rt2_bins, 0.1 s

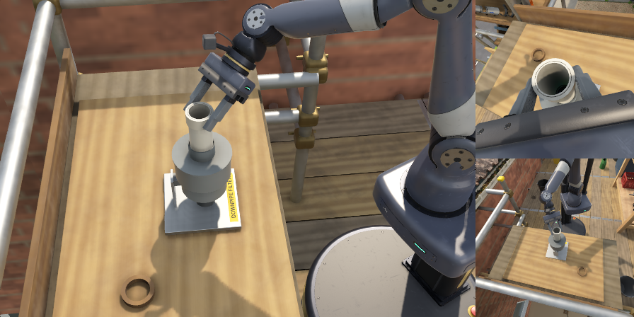R 518 -290 307, 74 13 -66, 16 -99 -1, 57. Base. Camera 854 437 1098, -33 -56 -76, -86 50 0

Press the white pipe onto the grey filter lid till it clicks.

0 128 129 123 128 128 128 146 128 128 128
